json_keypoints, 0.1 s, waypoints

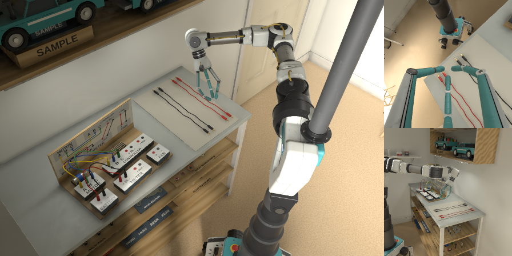R 321 -505 976, -41 30 -86, 84 -25 -48, 21, tips 0 -17 199, 14 8 200, -15 9 199. Base. Camera 241 753 2107, 9 -67 -73, -98 -18 4
{"arm": {"points": [369.7, -540.4, 1079.9, 303.6, -499.8, 986.1, 338.2, -509.9, 966.3], "thumb": [0.0, -17.0, 199.5], "index": [14.4, 8.2, 199.8], "middle": [-14.9, 8.7, 199.1]}, "base": [0.0, 0.0, 0.000]}

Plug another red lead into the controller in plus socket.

{"arm": {"points": [369.5, -541.7, 1079.3, 303.7, -501.3, 985.2, 338.6, -511.4, 965.5], "thumb": [0.0, -17.7, 199.6], "index": [14.5, 8.5, 200.3], "middle": [-15.5, 9.4, 199.4]}, "base": [-44.6, -62.8, -0.005]}
